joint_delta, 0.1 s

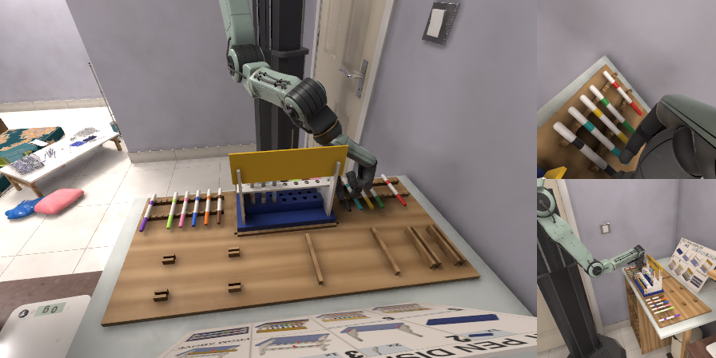R joints -85 18 79 29 -71 -77, 38 596 62, 14 24 -96, -89 45 -2, 3, tips 19 40 149, 21 73 150, 8 52 89, -13 48 79. Torso joints 788. Base. Camera 453 913 489, -39 -68 -62, -86 51 -1

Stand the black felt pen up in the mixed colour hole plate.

R499500476503521488499t500500500i500500500m500499500r500500500 B500500500
